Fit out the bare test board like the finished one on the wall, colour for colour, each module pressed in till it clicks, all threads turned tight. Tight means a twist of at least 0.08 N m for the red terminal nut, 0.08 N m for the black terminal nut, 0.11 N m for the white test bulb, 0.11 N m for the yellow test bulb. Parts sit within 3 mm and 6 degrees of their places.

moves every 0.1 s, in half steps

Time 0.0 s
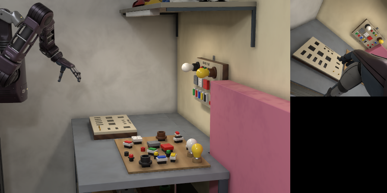C511 R405576765500600500600500503081t513490603i518589604m503590605r489590602l476588586e389496707

hold
R498494502
R498480502e500482498
R500464502e500464498
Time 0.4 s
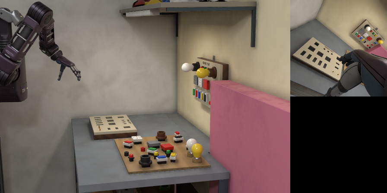C511 R405573765500600500600500503081t513490603i518589604m503590605r489590602l476588586e389495706

R500454500e500454500
R498458500e502456502
R498470502e503466504
hold
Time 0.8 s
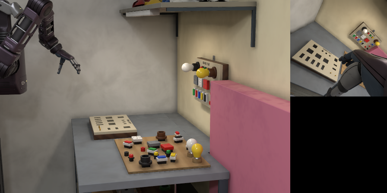C511 R405565765500600500600500503081t513490603i518589604m503590605r489590602l476588586e389486707

R500498502
hold
hold
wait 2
Rr500497501
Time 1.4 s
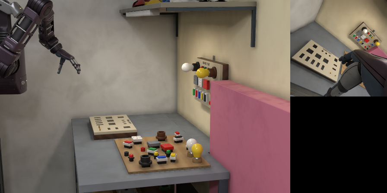C511 R405565765500600500600500503081t513490603i518589604m503590605r489590602l476588586e389486707

Ri501500500m501500500r500480500l501490505
Ri502500500r501451484l504464503
Rm502500500r502450462l506447484
Rr502469457l505459461
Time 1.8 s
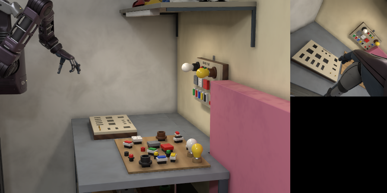C511 R405565765500600500600500503081t513490603i519589604m504590605r490542586l480550588e389486707

Rr501491473l502483463
Rl501498482
Rl500501494
Rr500500498 B500498502
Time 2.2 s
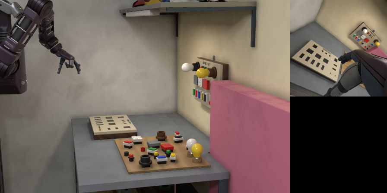C511 R405565765500600500600500503081t513489603i520589604m505590605r491533559l482532552e389486707

B503491511
Rr500500498 B507478526
B511463543
B515452556
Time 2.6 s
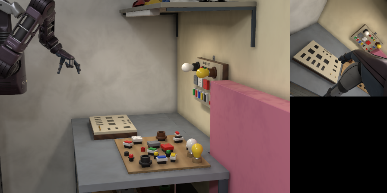C511 R406565764500600499600500510081t513489603i520589604m505590605r491533557l482533550e394486703

Rr500501499 B518446564
B520442568
B519444567
B517449561
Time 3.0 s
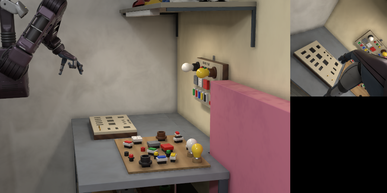C511 R410565754500600500596500529081t513489603i520589604m505590605r491534556l482533550e410486694

B513459550
B509469537
B505483520
hold
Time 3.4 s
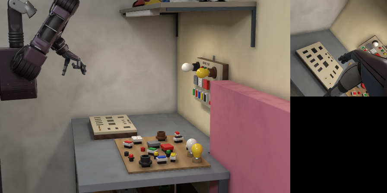C511 R414565751500600500592500539081t513489603i520589604m505590605r491534556l482533550e418485690

hold
hold
hold
hold
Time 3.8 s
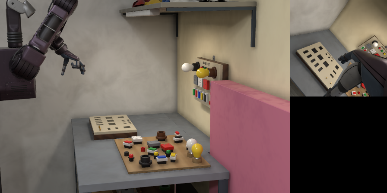C511 R413565752500600500592500539081t513489603i520589604m505590605r491534556l482533550e419485690

hold
hold
hold
hold
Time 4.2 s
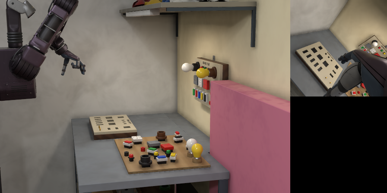C511 R413565752500600500592500539081t513489603i520589604m505590605r491534556l482533550e419485690

R497502494503504506500
R493506491506512515500
R486512490510522531500e523512493
R479514491515534548500e530516484
